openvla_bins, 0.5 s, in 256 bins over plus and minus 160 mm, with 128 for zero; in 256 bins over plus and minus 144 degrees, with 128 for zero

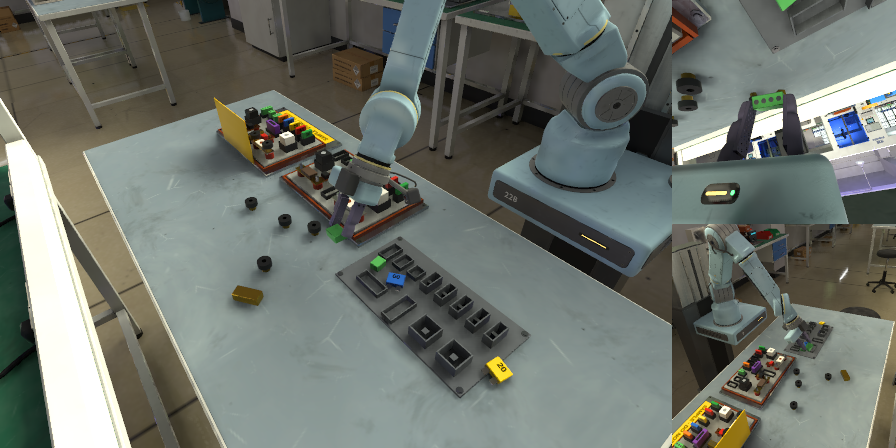R 18 8 670, -34 91 25, 47 40 -79, 33. Base. Camera 533, -6 -76 -65

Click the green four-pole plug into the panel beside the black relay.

122 85 173 135 150 126 1 128 128 128
